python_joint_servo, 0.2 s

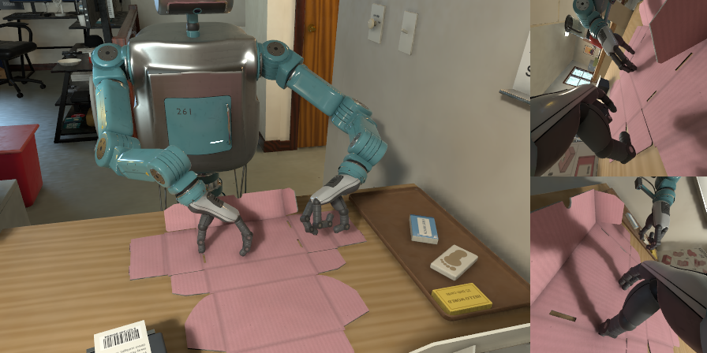R joints 64 -1 -35 64 48 -75 -46, 617 24 15, 15 -2 -99, 22 97 1, 79, tips 12 0 124, 18 97 124, 4 92 125. L joints 66 44 -47 75 92 -53 -70, 662 248 53, 44 -7 -90, -26 94 -20, 28, tips 16 -17 107, 16 -77 108, 6 -43 75. Torso joints 215. Base. Camera 1363 -27 593, -87 17 -47, 18 98 1
right.servo_j([1.120, -0.025, -0.612, 1.111, 0.834, -1.314, -0.797])
right.gripper.move(0.079)
right.move_thumb(0.012, 0.000, 0.124)
right.move_index(0.018, 0.097, 0.124)
right.move_middle(0.004, 0.092, 0.125)
left.servo_j([1.144, 0.762, -0.815, 1.309, 1.611, -0.925, -1.213])
left.gripper.move(0.028)
left.move_thumb(0.016, -0.017, 0.107)
left.move_index(0.016, -0.077, 0.108)
left.move_middle(0.006, -0.043, 0.075)
torso.move(0.215)
base.move(0.000, 0.000, 0.000)

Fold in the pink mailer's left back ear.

right.servo_j([1.114, -0.030, -0.626, 1.065, 0.826, -1.309, -0.813])
right.gripper.move(0.076)
right.move_thumb(0.015, 0.001, 0.125)
right.move_index(0.021, 0.094, 0.125)
right.move_middle(0.004, 0.091, 0.125)
left.servo_j([1.147, 0.705, -0.796, 1.152, 1.639, -0.917, -1.364])
left.move_thumb(0.017, -0.017, 0.107)
left.move_index(0.015, -0.077, 0.107)
torso.move(0.214)
